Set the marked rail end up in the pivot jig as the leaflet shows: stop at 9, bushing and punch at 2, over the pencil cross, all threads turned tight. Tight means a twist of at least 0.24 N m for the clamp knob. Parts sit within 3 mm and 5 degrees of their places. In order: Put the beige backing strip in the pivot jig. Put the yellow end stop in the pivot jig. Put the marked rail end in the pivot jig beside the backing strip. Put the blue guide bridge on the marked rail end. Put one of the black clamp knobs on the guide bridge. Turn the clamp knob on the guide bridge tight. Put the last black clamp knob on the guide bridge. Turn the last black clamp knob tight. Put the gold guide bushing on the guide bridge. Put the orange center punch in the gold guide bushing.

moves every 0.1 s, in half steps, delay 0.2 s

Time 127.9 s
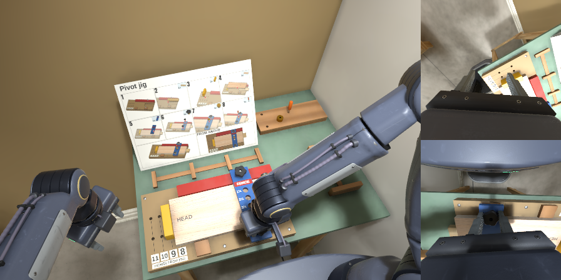C555 R523685304500600500403500475033e576570317 L431661298500600500538500592073e439574225

R505500499500622500500
R505500499500620500500e478478456
R505500499500624500500
R507500497500624500500
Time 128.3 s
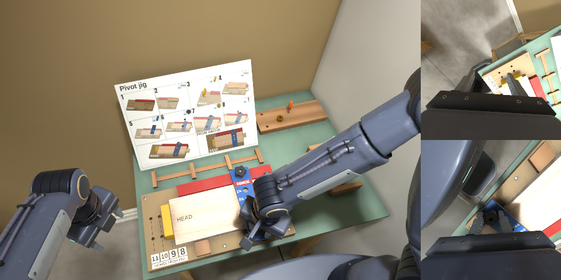C555 R523685304500600500420500559033e572566310 L431661298500600500538500592073e439574225

R508500498500620500500
R509500496500620500500
R508500495500622500500
R508500495498622499500
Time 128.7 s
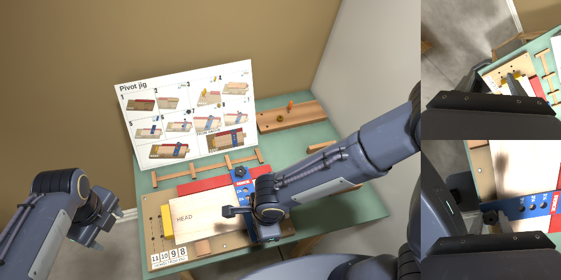C555 R523685305499600500497500600033e568562300 L431661298500600500538500592073e439574225

R509500494498620499500
R509500494498622499500
R509500494498622499500
R507500492498620499500
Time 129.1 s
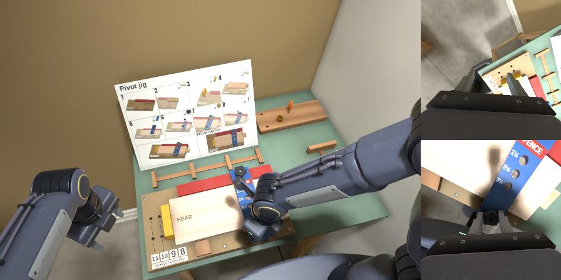C555 R523685305499600501568500573033e563560291 L431661298500600500538500592073e439574225

R507500492498620499500
R505500491497622501500
R505500491497622501500
R505500491498620499500
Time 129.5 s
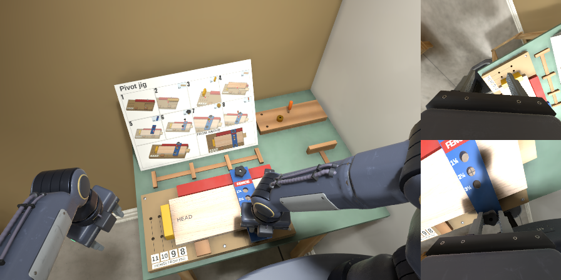C555 R523685305500600501598500481033e558560282 L431661298500600500538500592073e439574225

R504500493500620500500
R504500493500624500500
R502500492500622500500
R501500494500622500500
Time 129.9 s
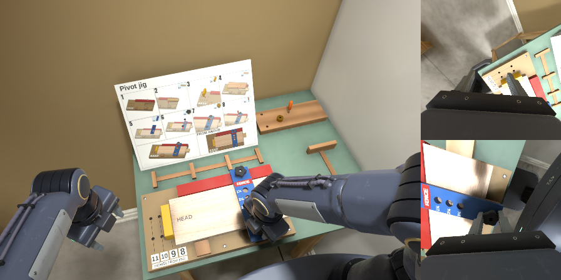C555 R524686305500600500547500411033e552561272 L431661298500600500538500592073e439574225

R501500494499614502511
R502500497500572500500
R502500497500528500500
hold
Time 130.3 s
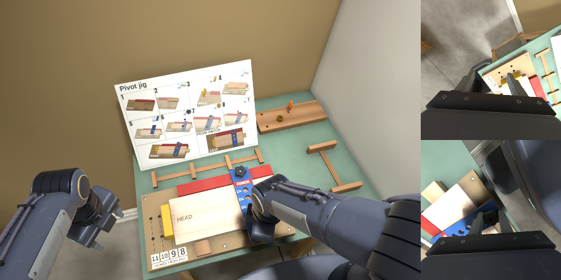C555 R524686305500600500466500406033e546565262 L431661298500600500538500592073e439574225

hold
hold
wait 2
R503500499500450500500
R503500499500400500500
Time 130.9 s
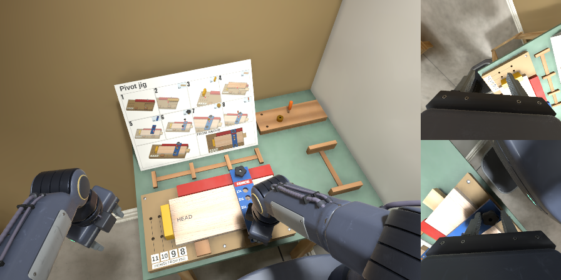C555 R524686304500600500461500408044e545566260 L431661298500600500538500592073e439574225

R503498499500380500500
R501498498500378500500
R501498498500380500500
R503498499500378500500
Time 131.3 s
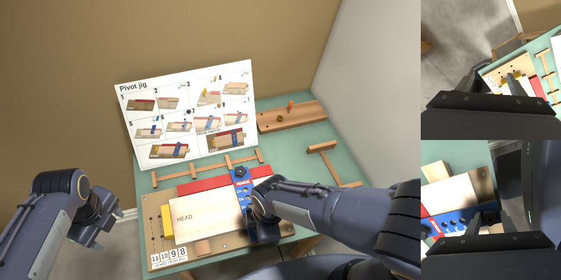C555 R524686304500600500518500402044e549563267 L431661298500600500538500592073e439574225

R503500499500380500500
R503500499500380500500
R501498498500382500500
R501498498500382500500
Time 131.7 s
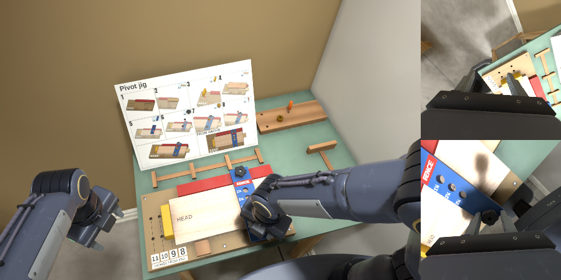C555 R524686304500600500583500444044e555560277 L431661298500600500538500592073e439574225

R503498499500382500500
R503500499498380499500
R504500498498380499500
R503498499500380500500
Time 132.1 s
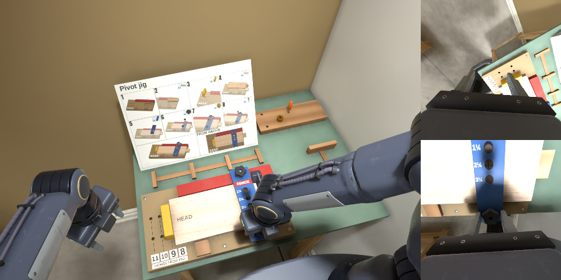C555 R523686304500600500592500539044e561560287 L431661298500600500538500592073e439574225

R504498498500378500500
R502500497500382500500
R501500498499380502500
R503500499500380500500e519512538
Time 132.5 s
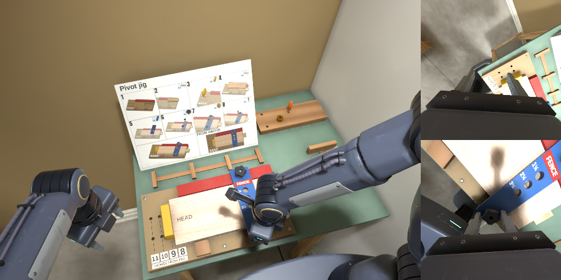C555 R524686304500600500526500597044e566561297 L431661298500600500538500592073e439574225

R503500499500380500500
R501498498500380500500
R503498499500380500500
R503500499500380500500
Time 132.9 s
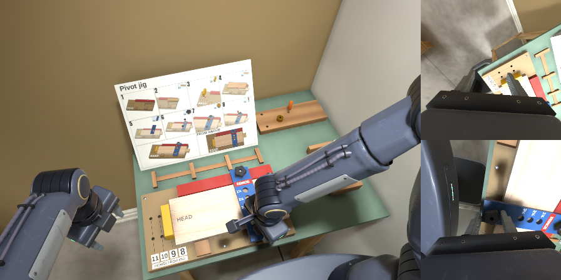C555 R524686304500600500450500587044e570564306 L431661298500600500538500592073e439574225

R504500498499380502500
R501500498499380502500
R503500499502378501500
R503498499502382501500
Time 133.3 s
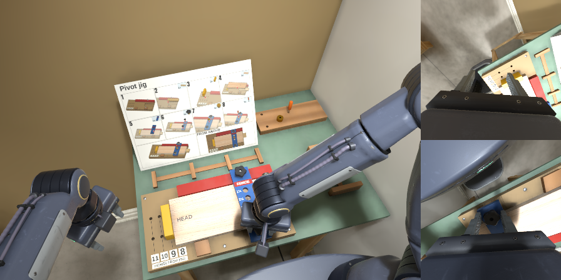C555 R524686304500600500400500505044e575568314 L431661298500600500538500592073e439574225

R502498497500382500500
R501500498500386500460
R503500499500428500460
R503498499500474500460
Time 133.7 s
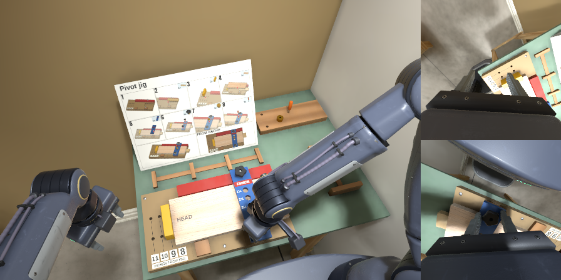C555 R524686304500600500434500425044e578574322 L431661298500600500538500592073e439574225

hold
R501500498500500500460
R502500497
hold
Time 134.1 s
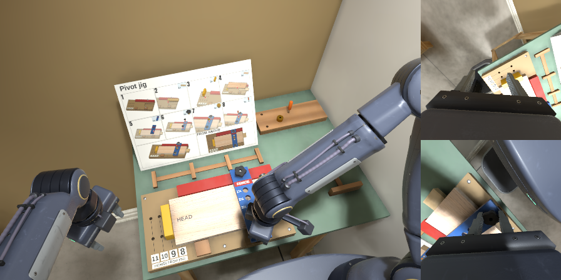C555 R524686304500600500461500408033e579576325 L431661298500600500538500592073e439574225

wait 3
R502500497500550500500
R502500497500600500500
R502500497500622500500e483468459
R504500498500622500500
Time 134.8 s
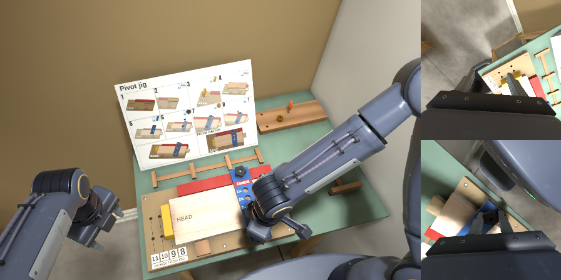C555 R524686304500600500440500420033e579575324 L431661298500600500538500592073e439574225

R504500498500620500500
R504500498500622500500
R505500499500620500500
R505500499500622500500
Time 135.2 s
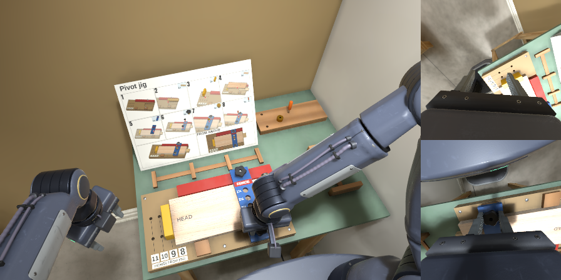C555 R523686304500600500401500486033e575569315 L431661298500600500538500592073e439574225

R505500499500624500500
R505500499500624500500
R508500498500624500500
R508500498500620500500
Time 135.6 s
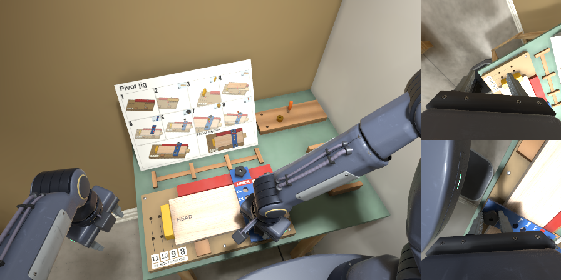C555 R523686304500600500426500568033e571565308 L431661298500600500538500592073e439574225

R509500496500622500500
R509500496500622500500
R508500495498622499500
R509500494498622499500
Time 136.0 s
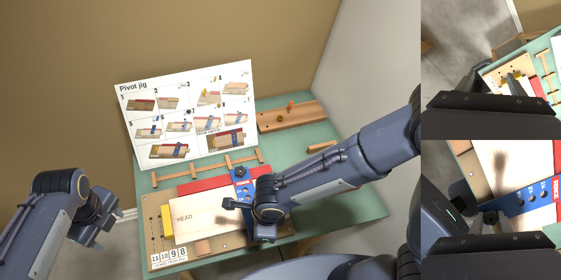C555 R523686305499600500519500598033e567562299 L431661298500600500538500592073e439574225

R509500494498624499500e469494451
R509500494498624499500
R507500492498620499500
R507500492497620501500
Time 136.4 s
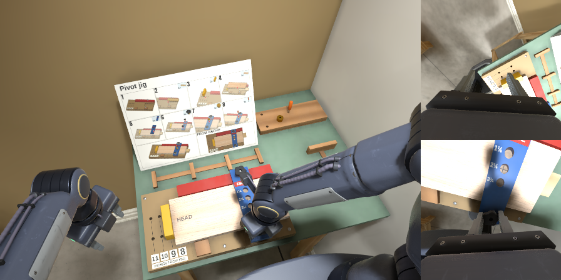C555 R523686305499600501589500546033e561560289 L431661298500600500538500592073e439574225

R505500491497622501500
R505500491497622501500
R505500491497622501500
R504500493498622499500
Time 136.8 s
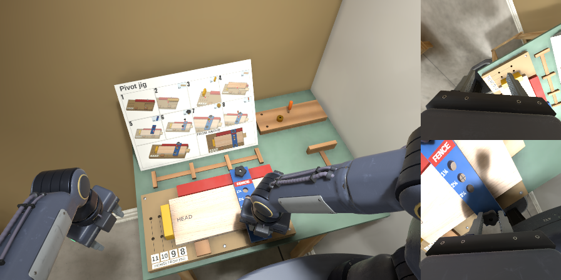C555 R523686305500600501592500460033e556560279 L431661298500600500538500592073e439574225

R504500493498622499500
R502500492500622500500
R501500494500622500500
R501500494500614500511
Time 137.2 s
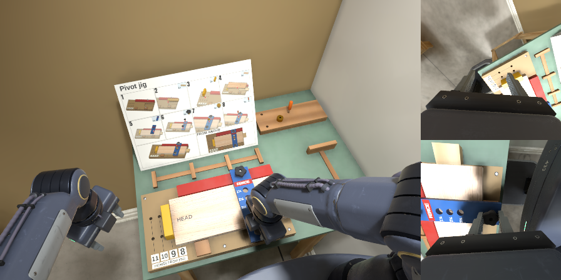C555 R524686305500600500526500403033e550562269 L431661298500600500538500592073e439574225

R502500497499572502500
R502500497
R502500497500504500500
hold
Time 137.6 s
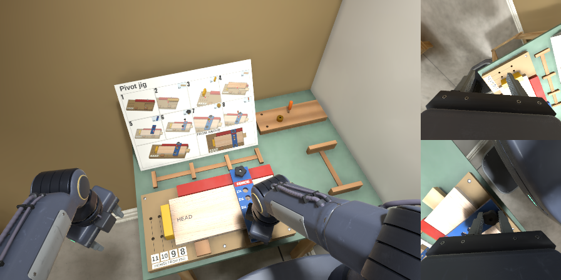C555 R524686305500600500461500408033e544566260 L431661298500600500538500592073e439574225

hold
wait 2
R503500499500452500500
R503500499500404500500
R503498499499384502500
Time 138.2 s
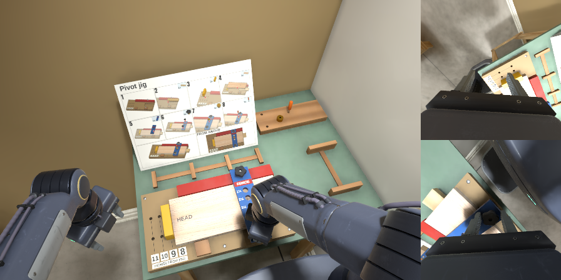C555 R524686304500600500461500408044e544566260 L431661298500600500538500592073e439574225

R501498498500382500500
R501498498500384500500
R501498498500382500500
R503500499500384500500
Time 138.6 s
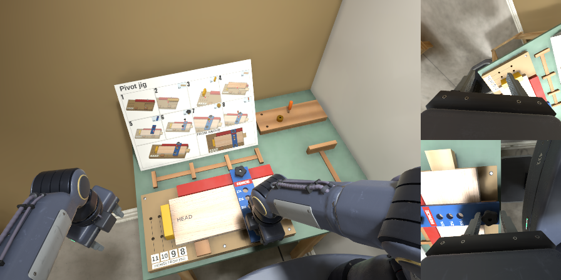C555 R524686304500600500526500403044e550562269 L431661298500600500538500592073e439574225

R503500499500382500500
R503498499500382500500
R503498499500384500500
R504500498500384500500
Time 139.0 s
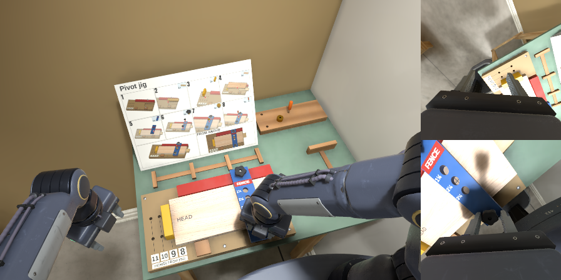C555 R524686304500600500595500468044e555560279 L431661298500600500538500592073e439574225

R501500498500384500500
R501498498500384500500
R503498499500384500500
R503500499500386500500
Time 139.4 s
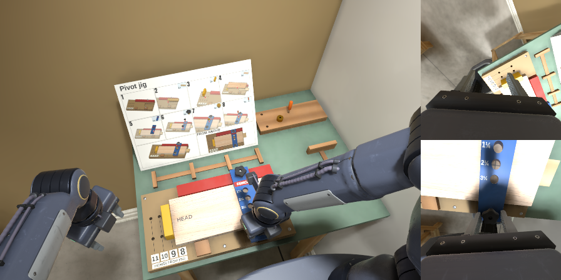C555 R524686304500600500591500542044e561560289 L431661298500600500538500592073e439574225

R503500499500386500500
R503498499500386500500
R504498498500382500500
R502500497500384500500
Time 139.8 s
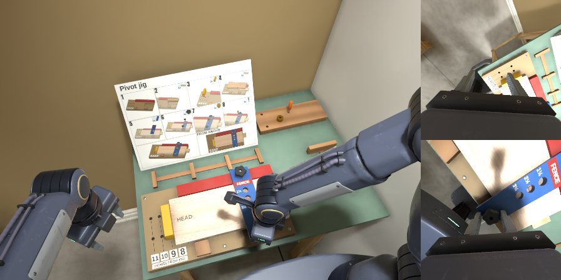C555 R524686304500600500517500599044e566562298 L431661298500600500538500592073e439574225

R501500498500384500500
R500498500500384500500
R503498499500384500500
R504500498500386500500
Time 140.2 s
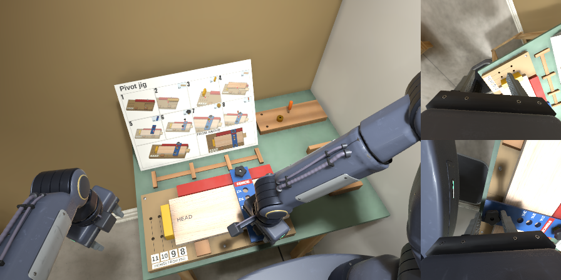C555 R524686304500600500436500577044e570564307 L431661298500600500538500592073e439574225

R504500498500382500500
R501500498500384500500
R503500499500382500500e516522531
R504500498500382500500
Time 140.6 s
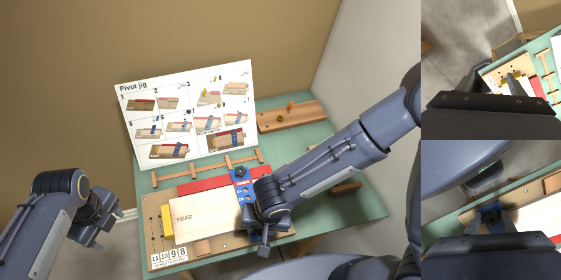C555 R524686304500600500400500501044e574569315 L431661298500600500538500592073e439574225

R504498498499390502460
R501498498499432502460
R503500499500474500460
R501500498
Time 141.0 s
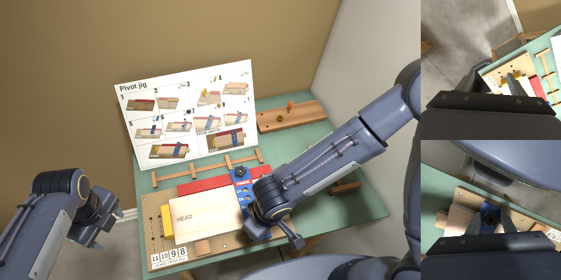C555 R524686304500600500433500426044e578574322 L431661298500600500538500592073e439574225

hold
hold
R501498498500500500465
hold
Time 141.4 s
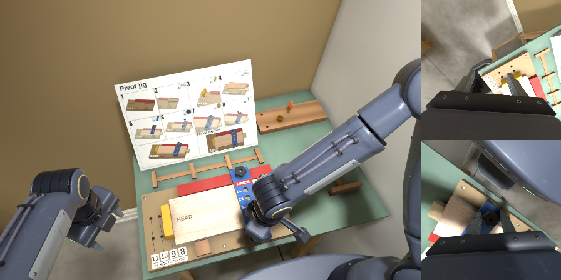C555 R524686304500600500442500419035e578575323 L431661298500600500538500592073e439574225

hold
hold
R501498498500550500500
R501498498500600500500
R501498498502618501500
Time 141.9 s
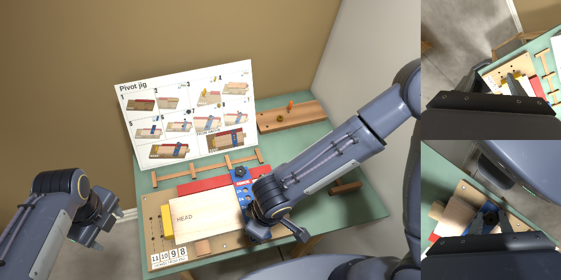C555 R524686304500600500438500421034e578575323 L431661298500600500538500592073e439574225

R503498499502620501500
R503498499500620500500
R504498500500622500500
R505498499500622500500
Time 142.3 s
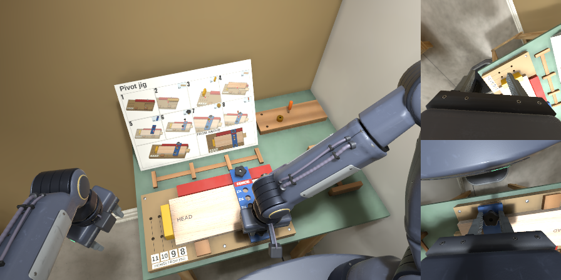C555 R523686304500600500401500484034e575570316 L431661298500600500538500592073e439574225

R505498499500620500500
R507498500501620498500
R508498498501620498500
R508498498501622498500
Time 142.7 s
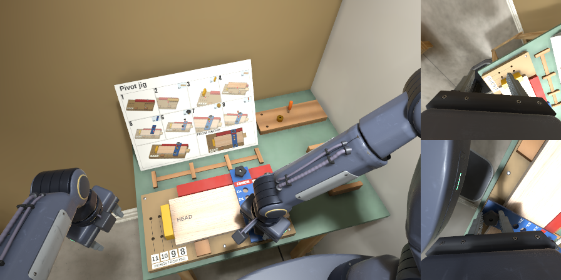C555 R523686304500600499427500568034e571565308 L431661298500600500538500592073e439574225

R509498496501622498500
R509498496501622498500e474486451
R509498496498622499500e474488451
R509498494498620499500e475492452
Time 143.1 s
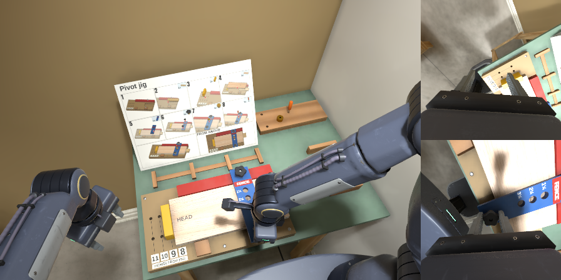C555 R523686305499600500517500599034e567562300 L431661298500600500538500592073e439574225

R509498494498620499500e478494456
R509498494498622499500e478496456
R507498492498622499500e475498457
R507498492498620499500e477500458
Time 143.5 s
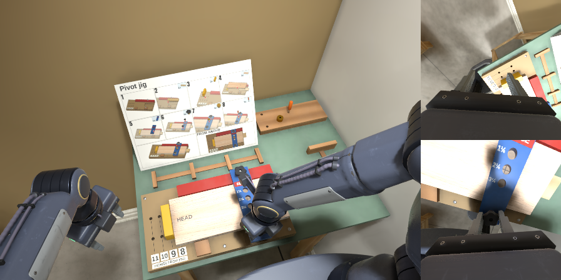C555 R523686305499600500588500548034e561560290 L431661298500600500538500592073e439574225

R505498491498614499500e477502458
R505498491498570499500
R505498491498526499500
hold
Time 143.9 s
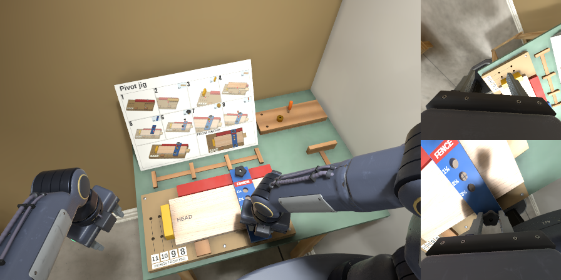C555 R523686305500600501595500469034e556560281 L431661298500600500538500592073e439574225

hold
R503498490498522499500
R503498490498544499500
R503498490498552499500
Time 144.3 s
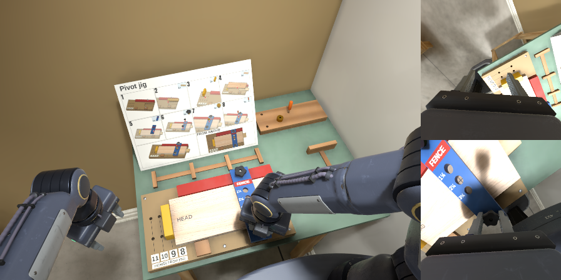C555 R523686305500600501593500462034e555560279 L431661298500600500538500592073e439574225

R502498492497552501500
R502498492499554502500
R504498493500554500500
R504498493500554500500
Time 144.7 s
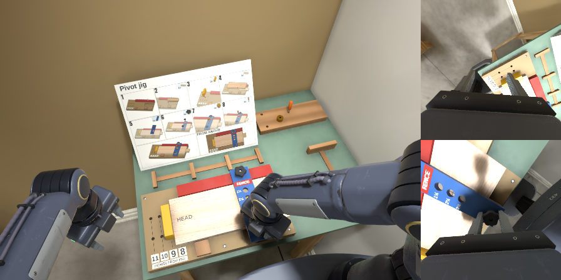C555 R523686305500600500572500431034e553561275 L431661298500600500538500592073e439574225

R504498493498554499500
R503498495498552499500
R503498495500552500500
R503498495500554500500
